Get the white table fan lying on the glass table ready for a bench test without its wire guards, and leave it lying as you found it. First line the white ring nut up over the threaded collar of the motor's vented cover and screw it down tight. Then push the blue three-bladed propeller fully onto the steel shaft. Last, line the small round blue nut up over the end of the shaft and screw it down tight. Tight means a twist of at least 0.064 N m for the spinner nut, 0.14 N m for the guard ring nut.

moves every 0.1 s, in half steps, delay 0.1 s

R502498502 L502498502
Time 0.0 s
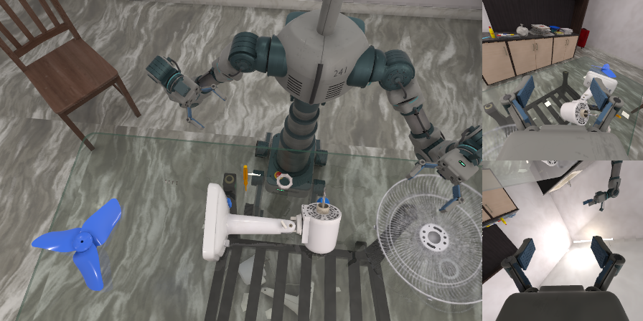C564 R473700383575516435564458564096e441763451 L606691317421510439438488578096e661758381

B496502502
B486506507
B472511513
B460515519
B451518524
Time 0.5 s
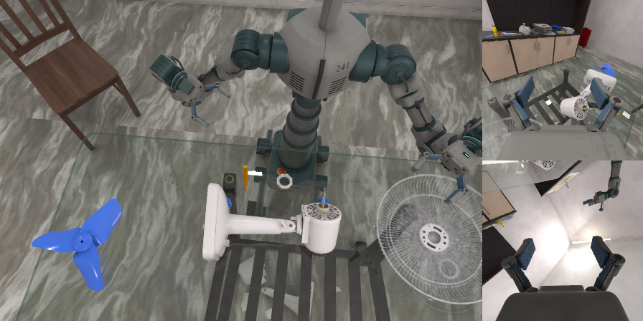C564 R481700390577516438562458566096e447763457 L615691329424511436435488575096e669758395

B447520526
B447520526
B450518524
R496498501 L496496501 B458515520
B470510515
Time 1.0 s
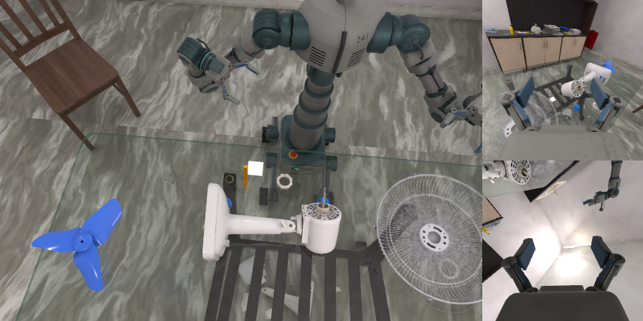C564 R502699410582516445556458572096e461763472 L642691361430510429429488569096e687758430

B484505508
hold
hold
hold
hold
